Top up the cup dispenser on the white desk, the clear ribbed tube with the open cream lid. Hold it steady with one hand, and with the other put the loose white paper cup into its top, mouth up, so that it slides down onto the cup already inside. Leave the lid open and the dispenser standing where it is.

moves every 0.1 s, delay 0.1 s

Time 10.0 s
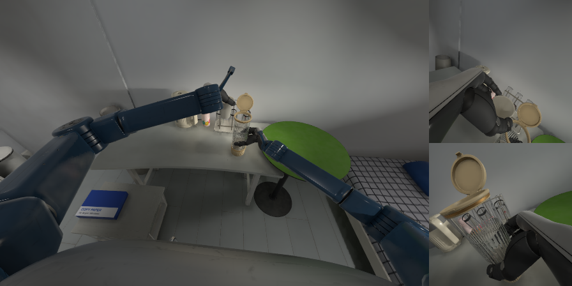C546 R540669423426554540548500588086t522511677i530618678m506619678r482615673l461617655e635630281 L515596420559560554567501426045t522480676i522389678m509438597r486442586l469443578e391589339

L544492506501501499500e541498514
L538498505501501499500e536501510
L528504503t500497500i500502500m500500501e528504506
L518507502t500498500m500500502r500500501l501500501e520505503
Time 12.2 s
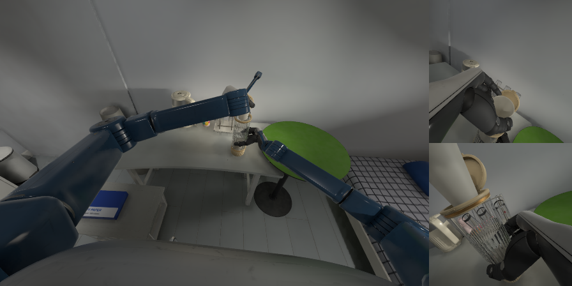C546 R539669423426554540547500588086t522511677i530618678m506619678r482615673l461617655e634630281 L537604423560559553566501425045t521479677i521388678m509438603r486442591l469445582e413592345

L499526498i500503500m500500498r500500499l501499499
L499522499r500500498e501511496
L499518499m500500498e500508497
L498512499i500502500e501506498
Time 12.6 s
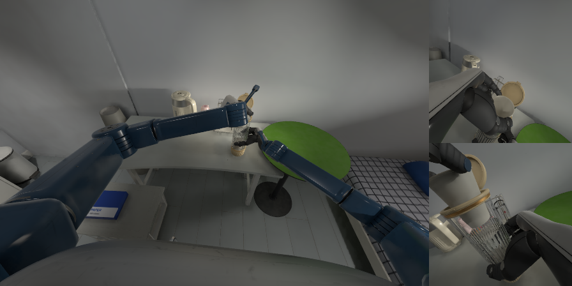C546 R540669423426554540547500588086t522511677i530618678m506619678r482615673l461617655e634630281 L537615423560559553566501425044t521479677i521388678m509438602r486442590l470444582e413598343

L499508499t500498500i500501500e501504499
L499503499m500500501r500500501
Ll500501501
L499499498m500500502
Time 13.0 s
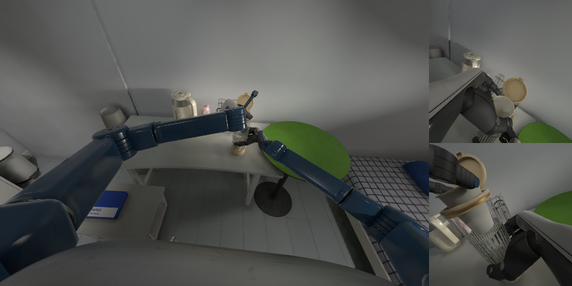C546 R540669423426554540547500588086t522511677i530618678m506619678r482615673l461617655e634630281 L537619423560559554566501425045t521479677i521388678m509438601r486442590l470444582e412599343

Lt500499500r500500501
hold
Lm500500501r500500501
L500498499l501500501
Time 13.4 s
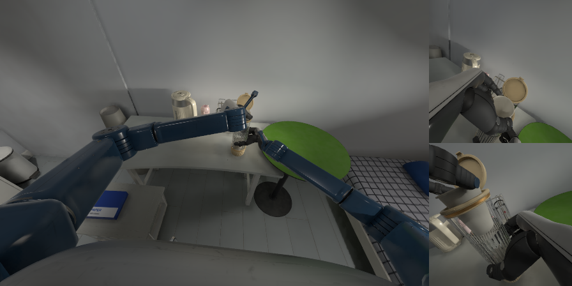C546 R540669423426554540547500588086t522511677i530618678m506619678r482615673l461617655e634630281 L537619423560559554566501425045t521479677i521388678m509438603r486443591l470445583e412600343

Lt500498499
Lm500500499l500499500
Lt500497500i500502500r500500499l500499499
Li501503500m500500498l500500498
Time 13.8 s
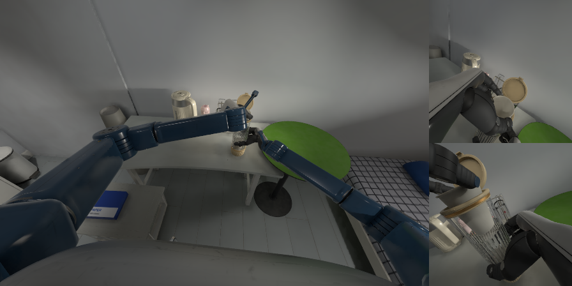C546 R540669423426554540547500588086t522511677i530618678m506619678r482615673l461617655e634630281 L537619423560559554566501425045t521479677i521388678m509438603r486443592l470444583e412600343

hold
Lt500499500i500501500m500500501l500500501
Lt500501499i499499500r500500501
Lm500500501
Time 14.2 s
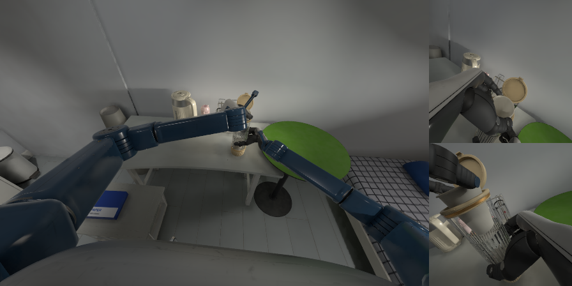C546 R540669423426554540547500588086t522511677i530618678m506619678r482615673l461617655e634630281 L537619423560559554566501425044t521479677i522388678m509438602r486443591l470444582e412600343

Lt500501500i500499500
Lt500502500i500498500
Lt500503500i500496500
Lt500506500i500493500m500500501r500500501
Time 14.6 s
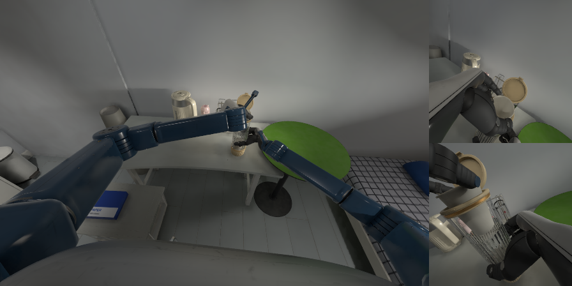C546 R540669423426554540547500588086t522511677i530618678m506619678r482615673l461617655e634630281 L537619423560559554566501425048t521481677i521386678m509438603r486443592l469444583e412600343

Lm500500502l501500501
Lr500500502
hold
Lm500500501l500501501
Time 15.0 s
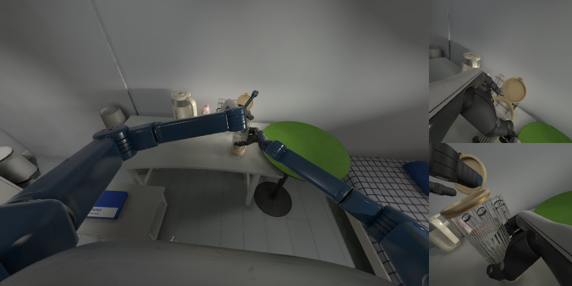C546 R540669423426554540547500588086t522511677i530618678m506619678r482615673l461617655e634630281 L537619423560559554566501425056t521487677i521380678m509438605r486443593l470444584e412600343

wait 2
Rt500511500i499494500m500496500 L496494496
Rt500504500i500498500m500499500 L492488493
Rt500499500i500501500m500501500r500501500 L489483490
Rl500501500 L488482488
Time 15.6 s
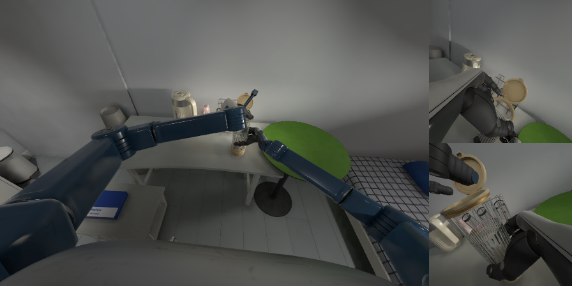C546 R539669423426554540547500588087t522511677i530619678m506619678r482615673l461617655e634630281 L536617422560559554566501425057t521487677i521379678m509438605r486443594l470445585e411599342

Rt500499500i500501500m500501500r500502500l500502500 L487479485e488491500
R500498498i500501500m500501500r500502500l500502500 L485478482500501500500
R506493495t500498500i500503500m500503500r500504500l500504500e501501497 L484477480500504500500
R513488492t500494500i500507500m500507500r500508500l501505501e506502491 L482478478499507500500i500501500
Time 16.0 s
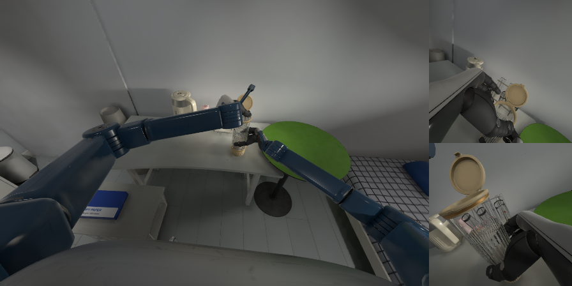C546 R540669423426554540547500588090t522509677i530620678m506620678r482616673l461619655e635630280 L531609416560559554565502424057t521487677i521379678m509438605r486443594l470445585e405596342

R520483488t500492500i500510500m500510500r500514500l500513497e514494489 L482477477499509500500
R525480485t499490500i500511500m500511500r500515500l500513496e522486488 L481478476500509500500
R530475482t499490500i500511500m500511500r500514500l500510496 L482480475500509500500
R533474481t500492500i500510500m500510500r500511500l499512495 L483482475500508500500
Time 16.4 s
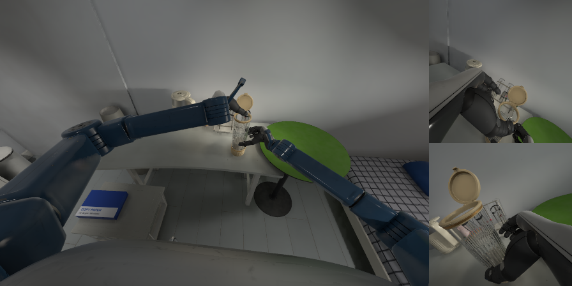C546 R548663419427555540548500588109t522501677i530631678m506630678r482630673l461629654e641628275 L524601406566559547557501418057t521487677i521380678m509438605r486443594l470445585e393592339

R535472480i500506500 L485483478500508500500e473489490
R534473480 L486486480500507500500e475489490
R530475482 L487488482499506500500
R524480486 L489490484499505500500
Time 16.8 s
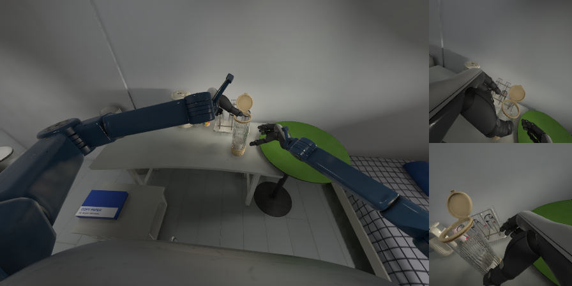C546 R562652411427555541548500588126t522492677i530640678m506640678r482641673l460640650e654618266 L518594397570559540548502412057t521487677i521380678m509438605r486443594l470445585e382588335

R514488492 L493494491
hold
R499499499
hold
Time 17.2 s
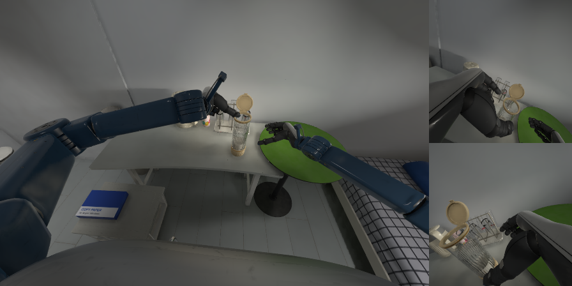C546 R569647408426555540548500588127t522492677i530640678m506640678r482641673l460640650e659611262 L515592393571560537545501410057t521487677i521380678m509438605r486443594l470445585e377587333

hold
hold
R498498498 L498498498
R497498498 L498498498
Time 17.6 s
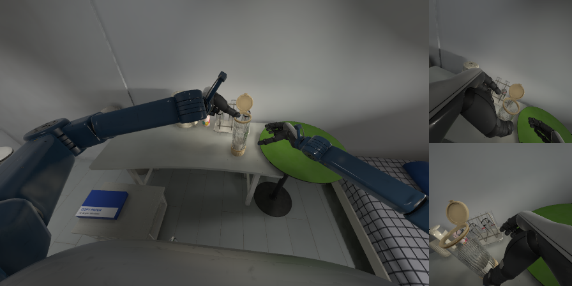C546 R569647407426554540548500588127t522492677i530640678m506640678r482641673l460640650e660611262 L515592393572560536544501410057t521487677i521380678m509438605r486443594l470445585e377587333

hold
hold
hold
hold
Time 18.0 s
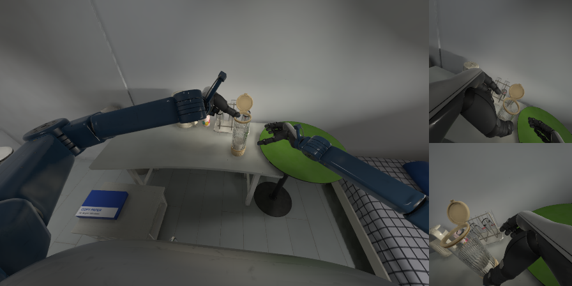C546 R569647407426554540548500588127t522492677i530640678m506640678r482641673l460640650e659611262 L515592393572560536544501410057t521487677i521380678m509438605r486443594l470445585e377587333

hold
hold
hold
hold
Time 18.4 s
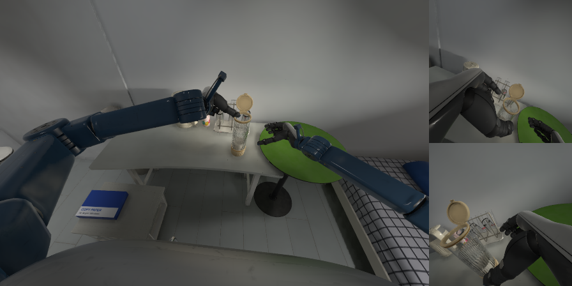C546 R569647407426554540548500588127t522492677i530640678m506640678r482641673l460640650e659611262 L515592393572560536544501410057t521487677i521380678m509438605r486443594l470445585e377587333

hold
hold
hold
hold
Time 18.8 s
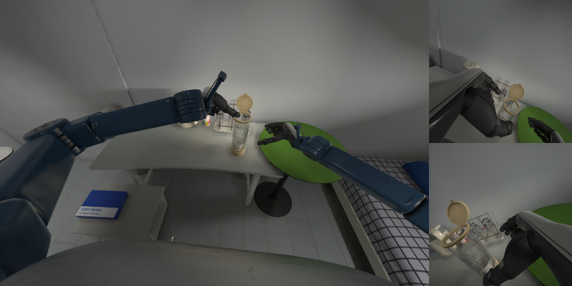C546 R569647407426554540548500588127t522492677i530640678m506640678r482641673l460640650e659611262 L515592393572560536544501410057t521487677i521380678m509438605r486443594l470445585e377587333

done
